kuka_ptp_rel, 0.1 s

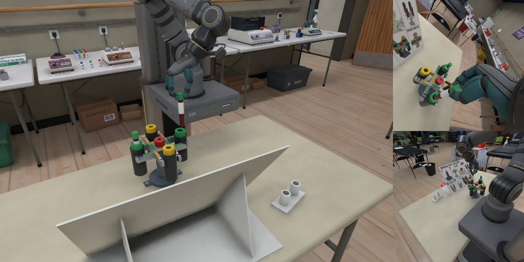R joints 109 33 111 128 -62 92 131, 319 -159 276, 0 0 -100, -29 -96 0, 10, tips 13 27 104, 18 50 105, 3 50 105. Torso joints 564. Base. Camera 928 -457 542, -75 43 -49, 50 86 -1

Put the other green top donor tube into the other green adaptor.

PTP_REL {A1 -0.18, A2 -0.15, A3 -0.24, A4 -0.03, A5 0.03, A6 -0.07, A7 0.17}
GRIP(0.0)
